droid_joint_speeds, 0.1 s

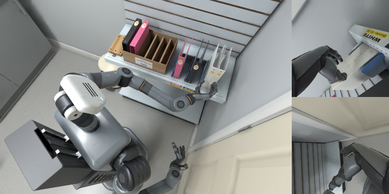R joints -41 13 9 96 -92 40 -140, 351 -281 608, 60 78 -17, 38 -47 -80, 96, tips 17 -13 122, 29 106 123, 6 107 125, -18 107 121. L joints 58 8 -76 70 -41 -60 9, 662 -153 908, 92 38 9, -39 92 6, 40, tips 17 -20 123, 26 -76 125, 6 -77 124, -15 -76 121. Torso joints 546. Base. Camera 89 -254 1752, 28 30 -91, 73 -68 0

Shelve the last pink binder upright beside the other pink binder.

[0.00, 0.00, 0.00, -0.01, 0.00, 0.00, 0.00, 0.00, 0.000, 0.000, 0.000, 0.000, 0.000, 0.000, 0.000, 0.000, 0.000, 0.000, 0.000, 0.000, -0.09, 0.41, 0.46, 1.13, 0.76, -0.32, -0.71, 0.60, 0.004, 0.056, 0.000, -0.002, -0.010, 0.000, 0.000, 0.013, 0.000, 0.000, 0.000, 0.000, 0.001, 0.000, 0.000, 0.00]
